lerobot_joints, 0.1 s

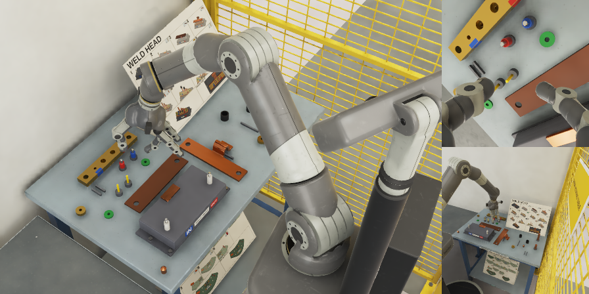R joints 29 39 9 96 3 43 98, 660 -174 133, 24 17 -96, -76 -58 -29, 48, tips 0 -37 176, 30 125 157, 0 35 178, -30 125 157. Torso joints 831. Camera -68 748 1446, 29 -59 -75, -90 -44 0
{"j1.pos": 29.4, "j2.pos": 38.6, "j3.pos": 9.3, "j4.pos": 96.3, "j5.pos": 2.8, "j6.pos": 43.2, "j7.pos": 98.5, "grip.pos": 32, "thumb_x.pos": 0.0, "thumb_y.pos": -36.9, "thumb_z.pos": 176.1, "index_x.pos": 30.3, "index_y.pos": 125.0, "index_z.pos": 156.6, "middle_x.pos": 0.0, "middle_y.pos": 34.7, "middle_z.pos": 178.0, "ring_x.pos": -30.3, "ring_y.pos": 124.7, "ring_z.pos": 156.9, "t1.pos": 831.1}

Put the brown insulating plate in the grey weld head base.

{"j1.pos": 31.1, "j2.pos": 40.3, "j3.pos": 12.0, "j4.pos": 92.4, "j5.pos": -4.2, "j6.pos": 51.6, "j7.pos": 84.0, "grip.pos": 32, "thumb_x.pos": 0.0, "thumb_y.pos": -36.6, "thumb_z.pos": 175.7, "index_x.pos": 30.3, "index_y.pos": 124.9, "index_z.pos": 156.7, "middle_x.pos": 0.0, "middle_y.pos": 34.4, "middle_z.pos": 177.9, "ring_x.pos": -30.3, "ring_y.pos": 125.2, "ring_z.pos": 156.3, "t1.pos": 831.2}
